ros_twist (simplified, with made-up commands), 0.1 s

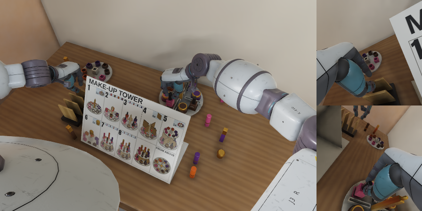R 761 69 107, -1 5 -100, 14 99 5, 1, tips 21 43 153, 25 72 155, 9 56 79. L 623 447 135, 10 0 -99, -98 -19 -10, 4, tips 22 -40 153, 24 -76 155, 8 -54 93. Base. Camera 134 -163 923, 54 25 -80, 40 -91 -1

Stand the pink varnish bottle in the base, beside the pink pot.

right_twist: {linear: {x: 0.000, y: 0.000, z: 0.000}, angular: {x: 0.00, y: 0.00, z: 0.00}}
right_gripper: {position: 0.000}
right_thumb: {thumb_x: 0.000, thumb_y: 0.000, thumb_z: 0.000}
right_index: {index_x: 0.000, index_y: 0.000, index_z: 0.000}
right_middle: {middle_x: 0.000, middle_y: 0.000, middle_z: 0.000}
left_twist: {linear: {x: 0.000, y: 0.000, z: 0.000}, angular: {x: 0.00, y: 0.00, z: 0.00}}
left_gripper: {position: 0.005}
left_thumb: {thumb_x: 0.000, thumb_y: 0.000, thumb_z: 0.000}
left_index: {index_x: 0.000, index_y: 0.000, index_z: 0.000}
left_middle: {middle_x: 0.000, middle_y: 0.000, middle_z: 0.000}
cmd_vel: {linear: {x: 0.000, y: 0.000}, angular: {z: 0.00}}
